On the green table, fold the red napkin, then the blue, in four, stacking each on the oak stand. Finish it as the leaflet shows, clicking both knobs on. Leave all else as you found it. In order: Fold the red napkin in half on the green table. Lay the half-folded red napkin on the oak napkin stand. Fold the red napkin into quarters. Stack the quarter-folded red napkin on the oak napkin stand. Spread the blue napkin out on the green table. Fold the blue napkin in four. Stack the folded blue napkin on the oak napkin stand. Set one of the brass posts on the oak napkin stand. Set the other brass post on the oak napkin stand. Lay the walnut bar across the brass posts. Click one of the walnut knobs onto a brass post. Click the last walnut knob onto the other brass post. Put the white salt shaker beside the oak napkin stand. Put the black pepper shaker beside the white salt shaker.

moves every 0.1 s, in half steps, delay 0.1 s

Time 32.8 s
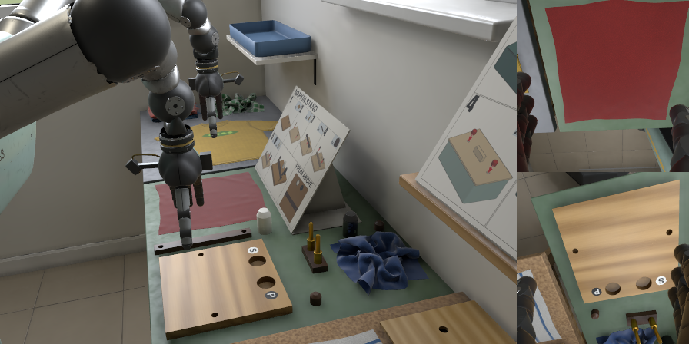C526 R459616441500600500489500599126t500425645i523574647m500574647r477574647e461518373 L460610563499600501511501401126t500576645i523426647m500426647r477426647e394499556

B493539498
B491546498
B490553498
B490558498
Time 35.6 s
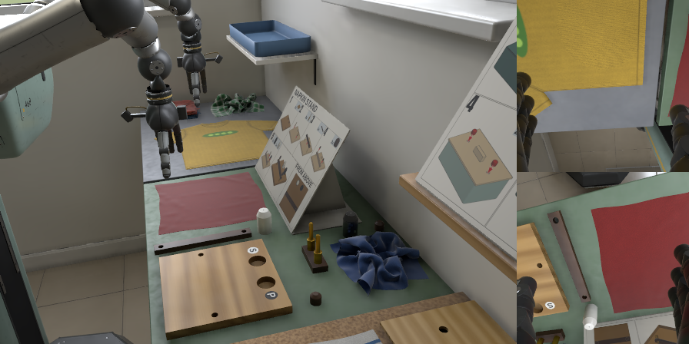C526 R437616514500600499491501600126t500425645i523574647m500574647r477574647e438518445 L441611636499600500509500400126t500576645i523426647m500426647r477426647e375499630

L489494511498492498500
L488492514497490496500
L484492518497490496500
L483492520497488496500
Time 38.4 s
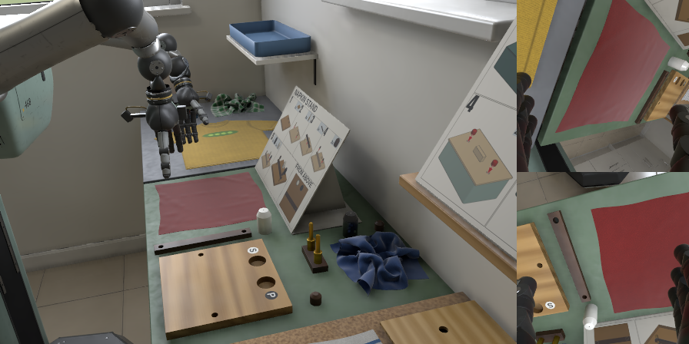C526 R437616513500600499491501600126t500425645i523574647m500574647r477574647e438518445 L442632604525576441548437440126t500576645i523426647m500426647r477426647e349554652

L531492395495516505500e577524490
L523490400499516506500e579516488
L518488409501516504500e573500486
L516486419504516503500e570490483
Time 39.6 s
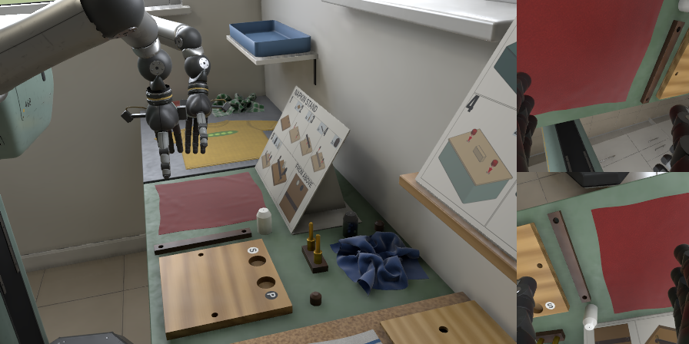C526 R437616513500600499491501600126t500425645i523574647m500574647r477574647e438518445 L449627563497588453531456416126t500576645i523426647m500426647r477426647e391547640

L496488503526508499500e536448469
L497488510526506499500e530448470
L498488514526506499500e527452472
L500486518524504497500e522454471
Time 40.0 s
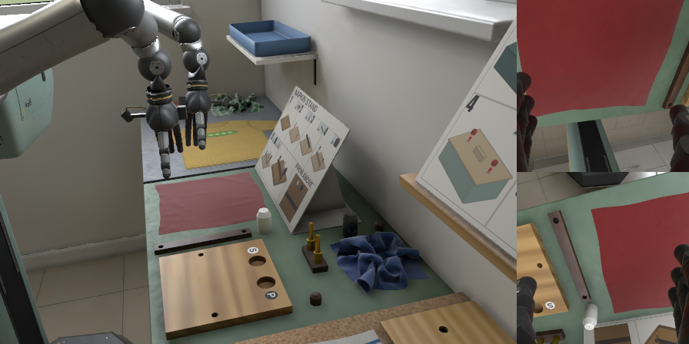C526 R437616513500600499491501600126t500425645i523574647m500574647r477574647e438518445 L448625565496596471525473407126t500576645i523426647m500426647r477426647e398536634

L501484520522502497500e518454471
L501484522522502497500e514454472
L501484520520502497500e513462474
L503486520518500498500e509468479
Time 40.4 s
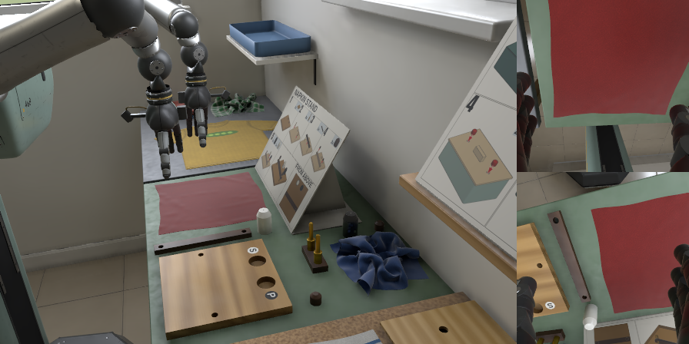C526 R437616514500600499491501600126t500425645i523574647m500574647r477574647e438518445 L449623570497599487523488403126t500576645i523426647m500426647r477426647e401526629

L502486518514500498500e508472481
L500486514512500496500e504476485
L500490512510500497500e504482487
L499492510508500499500
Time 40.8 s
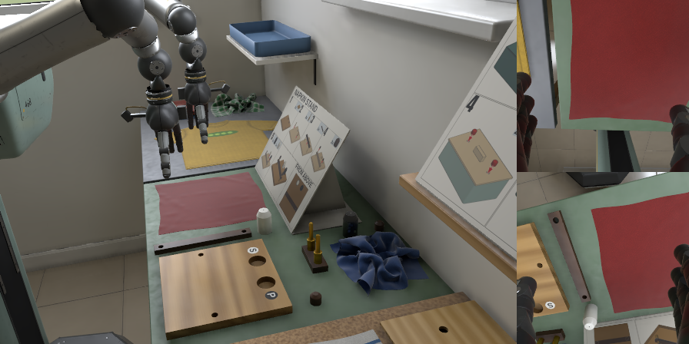C526 R437616513500600499491501600126t500425645i523574647m500574647r477574647e438518445 L450620574500600497523497403126t500576645i523426647m500426647r477426647e402519625

L501494506506500499500
hold
hold
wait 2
L496496497
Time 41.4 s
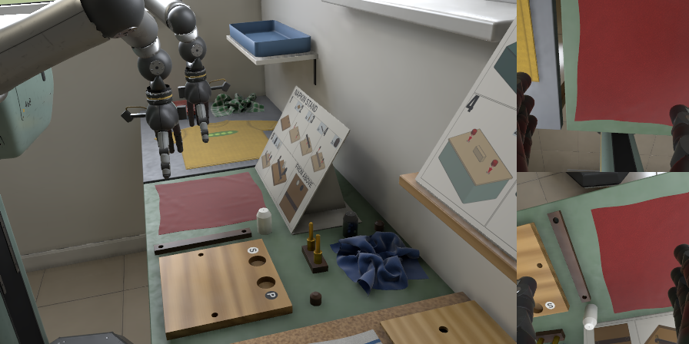C526 R437616514500600499491501600126t500425645i523574647m500574647r477574647e438518445 L450619576500600500523500403126t500576645i523426647m500426647r477426647e402518624

hold
L496496497
hold
hold
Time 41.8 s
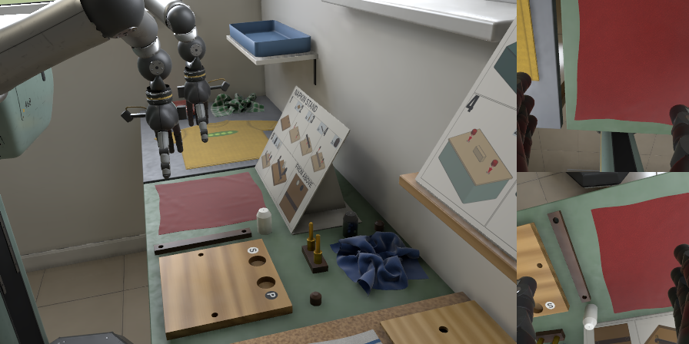C526 R437616513500600499491501600126t500425645i523574647m500574647r477574647e438518445 L450619575500600500523500403126t500576645i523426647m500426647r477426647e402517624

R496502501 L501502496
R491516511500498500500t500503500i500496500m500496500r500496500 L515514490t500496500i500504500m500504500r500504500
R485536526500496500500t500507500i500493500m500493500r500493500 L530532482t500493500i500507500m500507500r500507500
R479554541500494500500t500510500i500491500m500491500r500491500 L547550474t500490500i500510500m500510500r500510500
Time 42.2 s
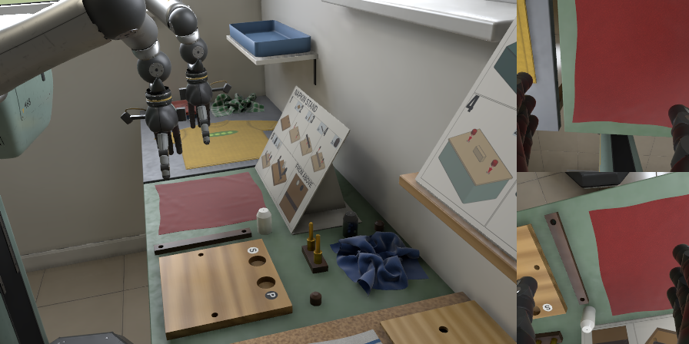C526 R436618515500600499490501600126t500426645i523571647m500571647r477571647e439519447 L452621574500600500523500403126t500573645i523429647m500429647r477429647e404518623

R475568552502494500500t500510500i500490500m500490500r500490500 L558560468t500489500i500510500m500510500r500510500e559550458
R470580560502494500500t500509500i500490500m500490500r500490500 L568570465t500491500i500510500m500510500r500510500e564558447
R466586565502492500500t500507499i500489499m500489499r500489499 L572576462t500493500i500510500m500510500r500510500e564560435
R464586565502490500500t500506499i500489499m500489499r500489499 L573578460t500494500i500511500m500511500r500511500e559560430
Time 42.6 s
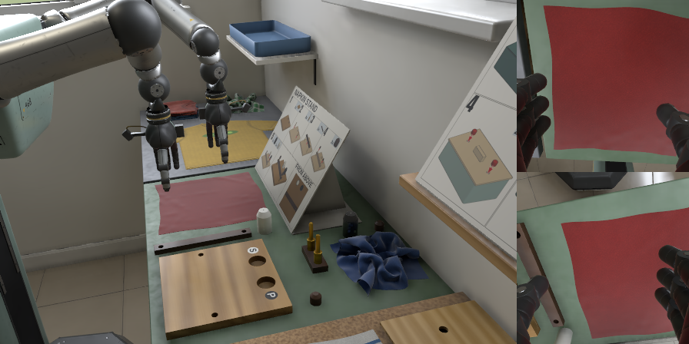C526 R431634528500600499485501599103t500438646i523558647m500558647r477558647e441529460 L466636568499600500523500403102t500562646i523441647m500441647r477441647e416527613

R464584563502490500500t500506500i500489500m500489500r500489500 L571576460t500494500i500511500m500511500r500511500e553560426
R469574555502492498500t500507499i500490500m500490500r500490500 L562568466t500493500i500511500m500511500r500511500e543552428
R475564544502494498500t500508499i500489500m500489500r500489500 L551560471500502498500t500492499i500511500m500511500r500511500e532552439
R485550526t500509500i500489500m500489500r500489500 L532546482t500491499i500511500m500511500r500512500e521542459
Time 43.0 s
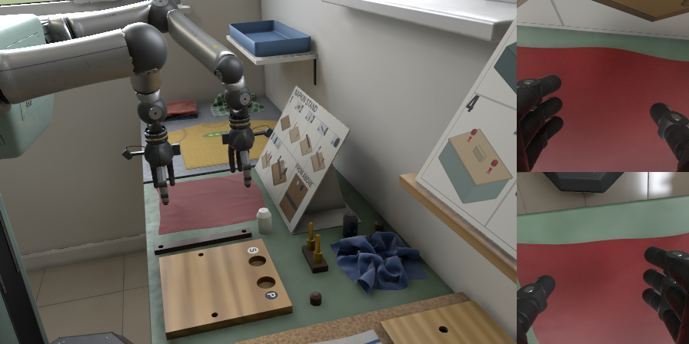C526 R424652541500600500479500598083t500445645i523545646m500545646r477545646e439542478 L481652560499600500522500403083t500555646i523455647m500455647r477455647e427539598

R491536511t500510500i500488500m500488500r500488500 L515534490t500491500i500512500m500512500r500512500
R494520503t500510500i500488500m500488500r500488500 L503518496t500490500i500512500m500512500r500512500
Rt500510500i500490500m500490500r500490500 Lt500490500i500506500m500506500r500505500
Rt500510500i500495500m500495500r500495500 Lt500490500i500505500m500505500r500505500
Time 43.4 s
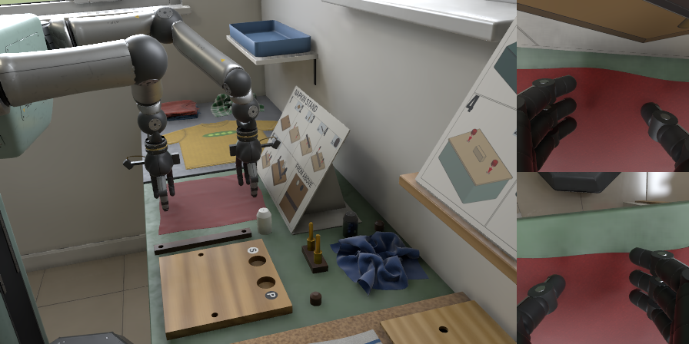C526 R423659544500600500478500598059t500455645i523532647m500532647r477532647e437548483 L484659559499600500522500402059t500545645i523468647m500468647r477468647e430546591

Rt500510500i500497500m500497500r500497500 Lt500490500i500504500m500504500r500504500
Rt500511500 Lt500489500
Rt500503500i500497500m500497500r500497500 Lt500497499i500503499m500503499r500503499
Rt500513497i500492498m500492498r500492498 Lt500487497i500508498m500508498r500508498
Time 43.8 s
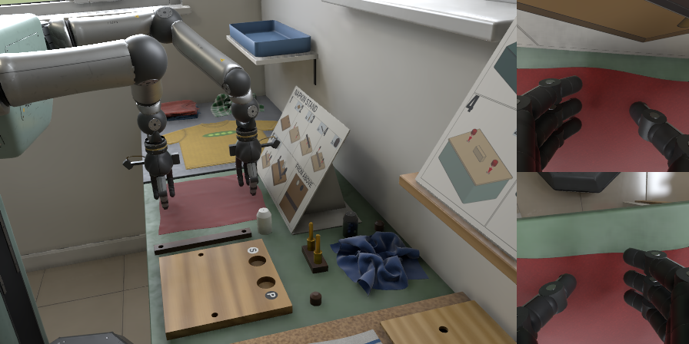C526 R423659544500600500478500598043t500466645i523528646m500528646r477528646e437548483 L484658558500600500522500402044t500534645i523472647m500472647r477472647e430546592

R497496496t500502500i500500501m500500501r500500501 Lt500498500i500501500m500501500r500501500
Rt500502500i500501500m500501500r500501500 Lt500497500i500501500m500501500r500501500
Rt500500501i500504501m500504501r500504501 Lt500500501i500497501m500497501r500497501
Ri500502500m500502500r500502500
hold
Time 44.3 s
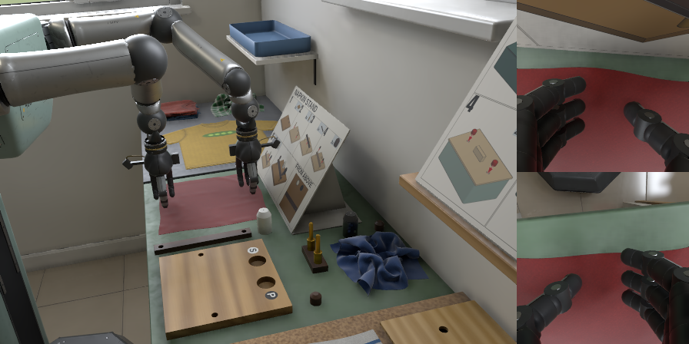C526 R423659544500600500478500598038t500471645i523526647m500526647r477526647e437548483 L484658558500600500522500402037t500529645i523475646m500475646r477475646e430546592

R502504500 L500504498
R506512501 L502512498i500499500m500499500r500499500
R508516501 L502518500
R508518501 L502518500
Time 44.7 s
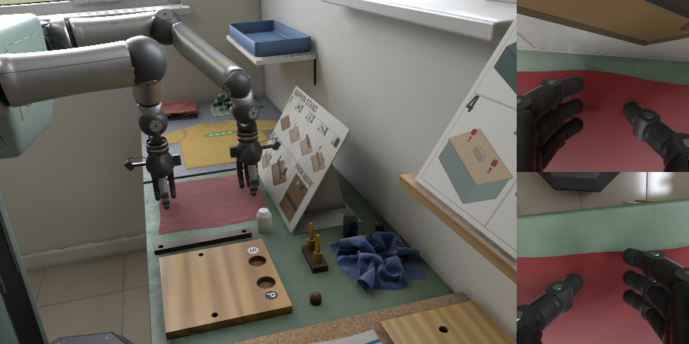C526 R424660544500600500478500598038t500471645i523527647m500527647r477527647e437549483 L484660558500600500522500402037t500529645i523473647m500473647r477474647e430547591

R506514499502500500500 L502514500
R502508498 L500510498
R500508498 L498510498
R500506498 L498508498
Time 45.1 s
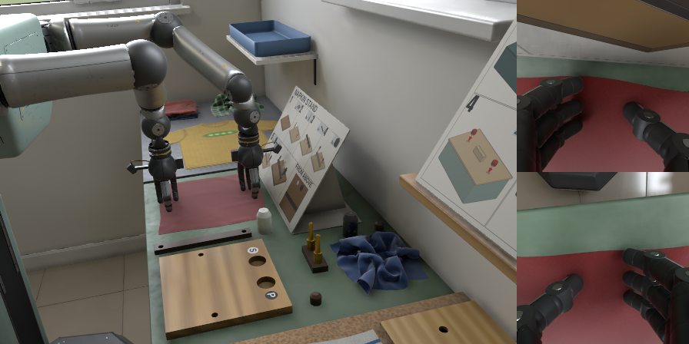C526 R425662544500600501478500598037t500472645i523527646m500527646r477527646e437550483 L485663559500600500522500402038t500529645i523473646m500473646r477473646e431549590

L498508498500500500500
hold
hold
Rt500503500i500497500m500497500r500497500 Lt500497500i500503500m500503500r500503500
R500506498t500504500i500496500m500495500r500495500 Lt500495500i500505500m500505500r500505500
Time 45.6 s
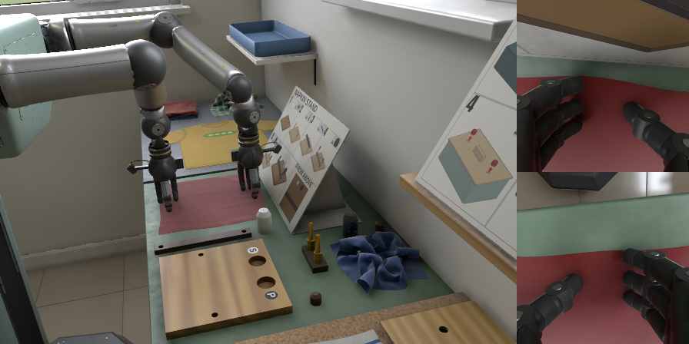C526 R425662544500600500478500598037t500472645i523527646m500527646r477527646e437551483 L485663559500600501522501402037t500528645i523473646m500473646r477473646e431549589

Ri500496500
Rt500504500i500496500m500495500r500495500 Lt500495500i500505500m500505500r500504500
Rt500504500i500496500m500496500r500495500 Lt500496500i500504500m500504500r500504500
Ri500496500m500496500 Lt500496500i500504500m500504500r500504500
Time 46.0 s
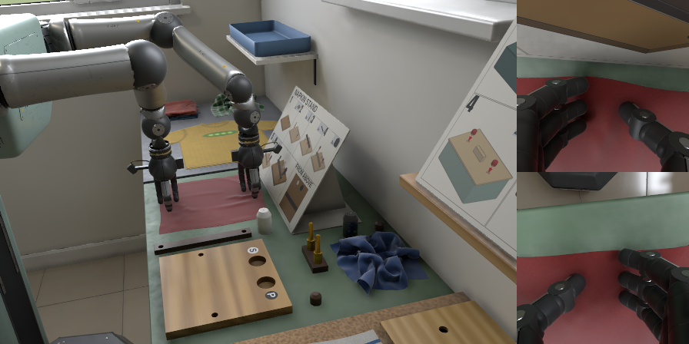C526 R425663544500600500478500598029t500475644i523522646m500522646r477521646e437551483 L485663558500600500522500402028t500524645i523478646m500478646r477478646e431549589

Rt500504500i500496500m500496500r500496500 Lt500496500i500504500m500504500r500504500
Ri500496500m500496500r500496500 Lt500496500i500504500m500504500r500504500
Rt500504500i500496500m500496500r500496500 Lt500496501i500504501m500504501r500504501
Ri500496500m500496500r500496500 Lt500496501i500504501m500504501
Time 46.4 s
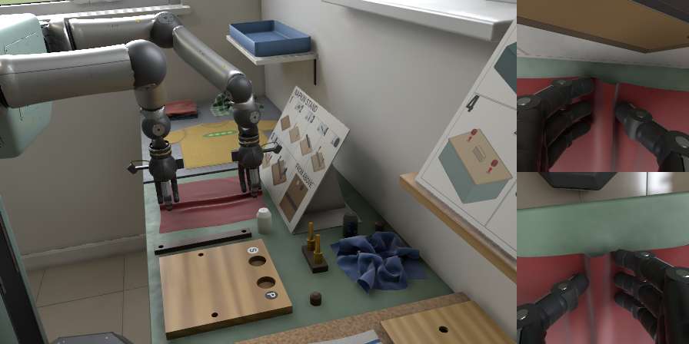C526 R426663544500600500478500598022t500478644i523518646m500517646r477517646e437551483 L485663558500600500522500402020t500520644i523483646m500483646r477482646e431549590

Rt500503501i500496501m500496501r500496501 Lt500496500i500504500m500504500r500504500
Rt500503501i500496501m500496501r500496501 L496508501t500495500i500505500m500505500r500505500
Rt500503500i500496500m500496500r500495500 Lt500495500i500505500m500505500r500505500
Rt500504500i500495500m500495500r500494500 Lt500495500i500505500m500505500r500504500
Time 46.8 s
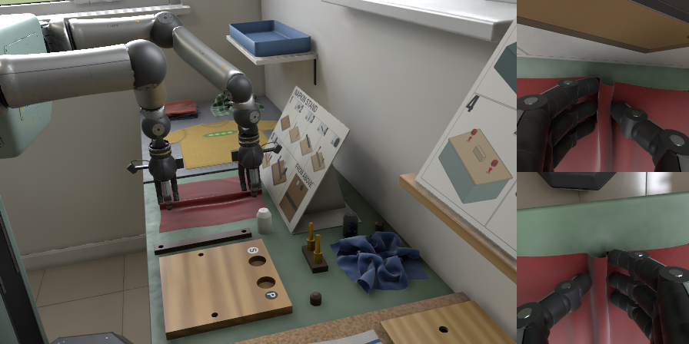C526 R425662544500600501478499598014t500481645i523513647m500513647r477512647e437551483 L485663558500600500522500402010t500516645i523488647m500487647r477487646e431549590

Rt500504500i500495500m500495500r500494500 Lt500495500i500505500m500505500r500504500
Ri500495500m500495500r500495500 Lt500501500i500505500m500501500r500505500
Rt500504500i500495500m500495500r500495500 L496508501t500501500i500505500
Rt500499500i500495500m500499500r500494500 Li500505500r500505500
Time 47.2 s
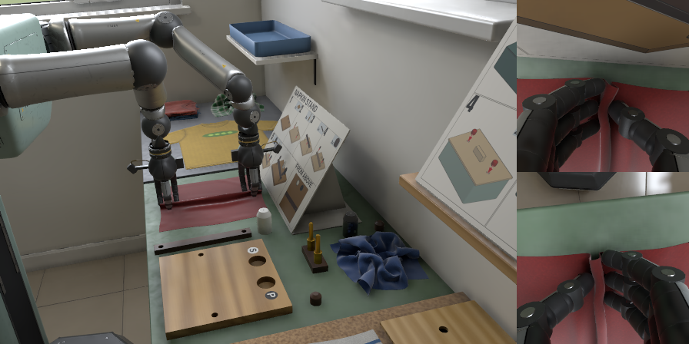C526 R425662544500600501478499598009t500483645i523508647m500509647r477506647e437551483 L485662558500600500522500402009t500515645i523493647m500488647r477492647e431549590

R499506496i500495500r500494500 L496506501i500505500r500505500
Ri500495500 Li500505500r500505500
Rt500503499i500499499m500497499r500499499 Lr500505500
Rt500507498i500498498m500495498r500498498 L496508499t500495498i500502499m500503499r500502499
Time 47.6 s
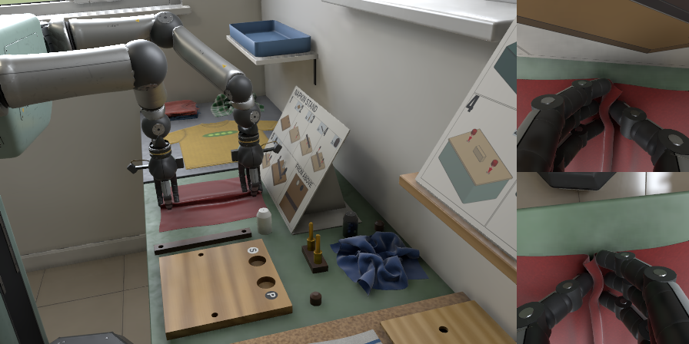C526 R425662545500600501478499598010t500481645i523503647m500509647r477501647e437551483 L485662559500600500522500402009t500516645i523498647m500489647r477496647e431549590

Rt500511496i500497497m500493497r500496497 Lt500491497i500503498m500505498r500503498
R497504496t500512496i500497498r500495497 Lt500487495i500504497m500507497r500504497
Rr500496498 Li500504498m500507498
Lt500490496
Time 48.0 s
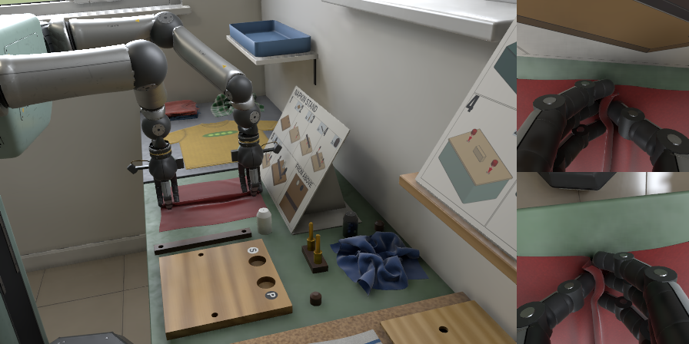C526 R426662544500600501478499598008t500484644i523501644m500509647r477500645e437551483 L485663558500600500522500402006t500513644i523502645m500489646r477498645e431549590

Ri500499500
R498500498 L498502500
R498484498 L498484500
R496462499 L498462500
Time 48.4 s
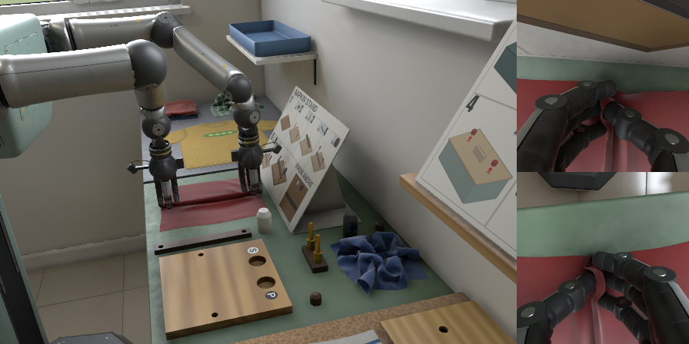C526 R426662544500600501478499598007t500485644i523500644m500509647r477500645e437551483 L485663559500600500522500402000t500509643i523503644m500491646r477499645e431549590

R494436503i500499500 L497434504
R493420509r500497499 L493416511
R491418521508500503500 L489414526508498503500
R491422536517498506500e505464477 L489420536519498506500
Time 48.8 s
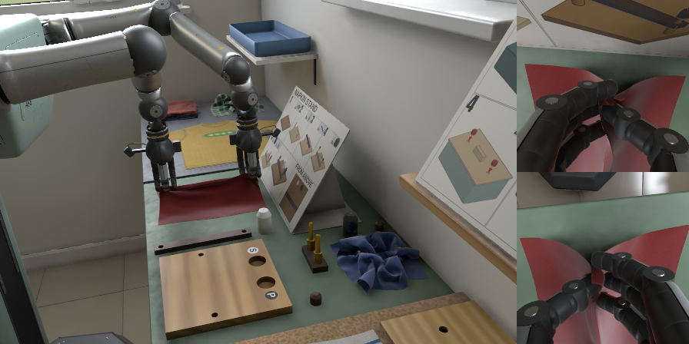C526 R425648546500600502478498598000t500489643i523499644m500506646r477498645e437543482 L485648561500600501522501402000t500508642i523504644m500491646r477500644e429541594

R489426542523498507500m500494498e505468475 L488424544525498507500
R488430546525498505500 L484428550525498507500
R486432548525498505500 L483432553523498507500r500502500
R486438546521500505500 L482438551523498507500
